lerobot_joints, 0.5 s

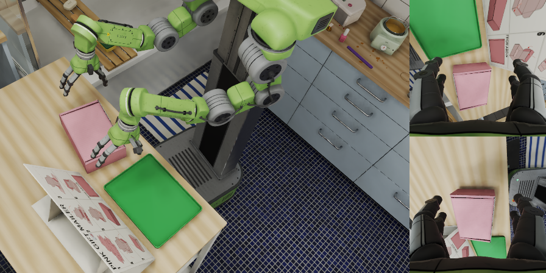R joints 3 -29 82 69 121 147 -59, 474 -219 1014, 15 -1 -99, -99 7 -15, 126, tips 18 -73 146, 18 74 146, -18 74 146, -18 -74 146. L joints -14 -21 81 62 125 137 -43, 516 99 1034, 25 -2 -97, 96 -7 25, 126, tips 18 73 147, 18 -73 147, -18 -73 147, -18 73 147. Torso joints 769. Base. Camera 778 657 2157, -41 -35 -84, -80 58 15
{"right_j1.pos": 3.3, "right_j2.pos": -29.0, "right_j3.pos": 81.7, "right_j4.pos": 68.7, "right_j5.pos": 120.6, "right_j6.pos": 147.3, "right_j7.pos": -58.9, "right_grip.pos": 100, "right_thumb_x.pos": 18.5, "right_thumb_y.pos": -73.3, "right_thumb_z.pos": 146.4, "right_index_x.pos": 18.4, "right_index_y.pos": 73.7, "right_index_z.pos": 146.2, "right_middle_x.pos": -18.4, "right_middle_y.pos": 74.0, "right_middle_z.pos": 146.1, "right_ring_x.pos": -18.4, "right_ring_y.pos": -74.1, "right_ring_z.pos": 146.2, "left_j1.pos": -14.2, "left_j2.pos": -20.9, "left_j3.pos": 81.1, "left_j4.pos": 61.9, "left_j5.pos": 125.4, "left_j6.pos": 137.1, "left_j7.pos": -42.9, "left_grip.pos": 100, "left_thumb_x.pos": 18.3, "left_thumb_y.pos": 72.8, "left_thumb_z.pos": 147.0, "left_index_x.pos": 18.4, "left_index_y.pos": -73.1, "left_index_z.pos": 146.9, "left_middle_x.pos": -18.4, "left_middle_y.pos": -73.4, "left_middle_z.pos": 146.8, "left_ring_x.pos": -18.4, "left_ring_y.pos": 73.5, "left_ring_z.pos": 146.7, "t1.pos": 769.5, "forward.pos": 0.0, "left.pos": 0.0, "turn_left.pos": 0.0}

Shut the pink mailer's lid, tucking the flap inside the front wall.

{"right_j1.pos": 8.9, "right_j2.pos": -28.5, "right_j3.pos": 83.1, "right_j4.pos": 69.3, "right_j5.pos": 122.3, "right_j6.pos": 146.3, "right_j7.pos": -63.4, "right_grip.pos": 100, "right_thumb_x.pos": 18.5, "right_thumb_y.pos": -74.5, "right_thumb_z.pos": 145.9, "right_index_x.pos": 18.4, "right_index_y.pos": 72.8, "right_index_z.pos": 146.3, "right_middle_x.pos": -18.4, "right_middle_y.pos": 73.9, "right_middle_z.pos": 146.2, "right_ring_x.pos": -18.4, "right_ring_y.pos": -73.3, "right_ring_z.pos": 146.3, "left_j1.pos": -14.2, "left_j2.pos": -20.9, "left_j3.pos": 81.1, "left_j4.pos": 61.9, "left_j5.pos": 125.4, "left_j6.pos": 137.1, "left_j7.pos": -42.9, "left_grip.pos": 100, "left_thumb_x.pos": 18.3, "left_thumb_y.pos": 74.3, "left_thumb_z.pos": 146.8, "left_index_x.pos": 18.4, "left_index_y.pos": -73.4, "left_index_z.pos": 147.1, "left_middle_x.pos": -18.4, "left_middle_y.pos": -73.8, "left_middle_z.pos": 147.0, "left_ring_x.pos": -18.4, "left_ring_y.pos": 73.9, "left_ring_z.pos": 146.9, "t1.pos": 769.5, "forward.pos": 0.0, "left.pos": 0.0, "turn_left.pos": 0.0}
